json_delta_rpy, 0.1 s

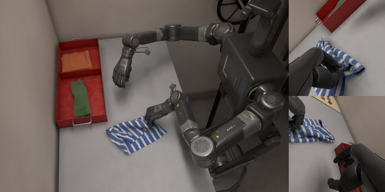R 540 -214 118, 8 12 -99, 55 82 14, 40, tips 15 19 124, 21 74 126, 4 75 126, -13 75 122, -28 76 109. L 435 -7 33, 6 -1 -100, -98 18 -6, 0, tips 18 -49 120, 20 -61 126, 5 -53 124, -13 -50 122, -28 -52 109. Base. Camera 647 752 1234, -13 -60 -79, -98 21 0

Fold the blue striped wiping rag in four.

{"left": {"position": {"x": 0.4, "y": -0.9, "z": -3.5}, "rotation": {"roll": 0.1, "pitch": 0.1, "yaw": 0.0}}}
